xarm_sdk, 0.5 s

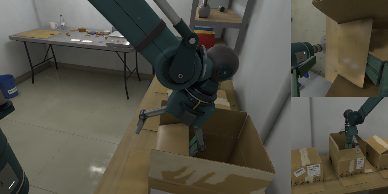R 678 187 208, -37 -3 -93, 93 6 -37, 164. Camera 728 -236 647, -21 82 -53, 97 26 2
arm.set_servo_cartesian([678.3, 187.3, 208.0, -158.0, 0.3, 93.6])
arm.set_gripper_position(850)

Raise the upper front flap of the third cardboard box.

arm.set_servo_cartesian([625.0, 182.3, 262.0, -168.9, -0.1, 93.7])
